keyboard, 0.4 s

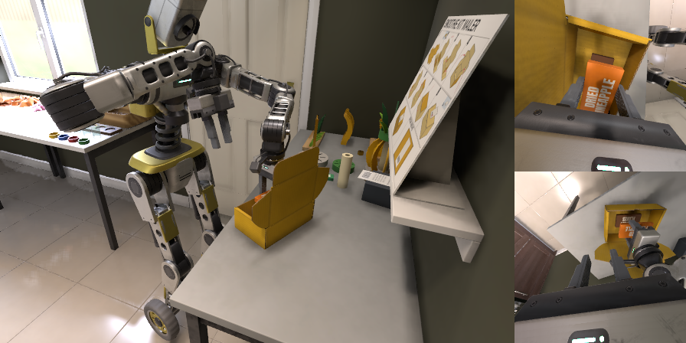R -86 284 696, 24 96 -16, 57 0 82, 36. L 48 478 739, 0 100 0, -68 0 73, 55. Base. Camera 1407, 1 47 88, 100 -2 0

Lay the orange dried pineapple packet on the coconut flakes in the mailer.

L> f56 x3
